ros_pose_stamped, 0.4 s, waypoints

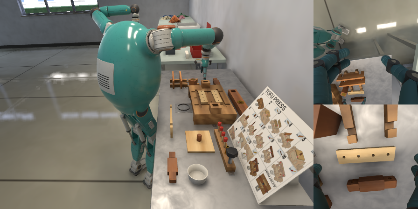R 533 -177 812, 0 2 -100, 79 61 1, 126, tips 0 -90 135, 12 92 135, -12 92 135. L 310 333 1067, 0 0 -100, 86 51 0, 60, tips 0 39 146, 12 -38 147, -12 -38 147. Base. Camera -712 -964 1418, 58 63 -51, 71 -70 -5
right_pose: {position: {x: 0.5329, y: -0.1772, z: 0.8117}, orientation: {x: -0.440, y: -0.898, z: -0.006, w: 0.006}}
right_gripper: {position: 0.1261}
right_thumb: {thumb_x: 0.0000, thumb_y: -0.0899, thumb_z: 0.1351}
right_index: {index_x: 0.0115, index_y: 0.0915, index_z: 0.1352}
right_middle: {middle_x: -0.0115, middle_y: 0.0915, middle_z: 0.1352}
left_pose: {position: {x: 0.3097, y: 0.3325, z: 1.0674}, orientation: {x: -0.494, y: -0.869, z: 0.001, w: 0.000}}
left_gripper: {position: 0.0603}
left_thumb: {thumb_x: 0.0000, thumb_y: 0.0391, thumb_z: 0.1458}
left_index: {index_x: 0.0115, index_y: -0.0383, index_z: 0.1465}
left_middle: {middle_x: -0.0115, middle_y: -0.0382, middle_z: 0.1470}
base: {forward: 0.0000, left: 0.0000, turn_left: 0.000}

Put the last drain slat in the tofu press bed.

right_pose: {position: {x: 0.5329, y: -0.1771, z: 0.7930}, orientation: {x: -0.440, y: -0.898, z: -0.008, w: 0.004}}
right_thumb: {thumb_x: 0.0000, thumb_y: -0.0931, thumb_z: 0.1333}
right_index: {index_x: 0.0115, index_y: 0.0918, index_z: 0.1349}
right_middle: {middle_x: -0.0115, middle_y: 0.0918, middle_z: 0.1349}
left_pose: {position: {x: 0.3096, y: 0.3325, z: 1.0673}, orientation: {x: -0.494, y: -0.869, z: 0.001, w: 0.000}}
left_gripper: {position: 0.0606}
left_thumb: {thumb_x: 0.0000, thumb_y: 0.0390, thumb_z: 0.1458}
left_index: {index_x: 0.0115, index_y: -0.0375, index_z: 0.1472}
left_middle: {middle_x: -0.0115, middle_y: -0.0377, middle_z: 0.1471}
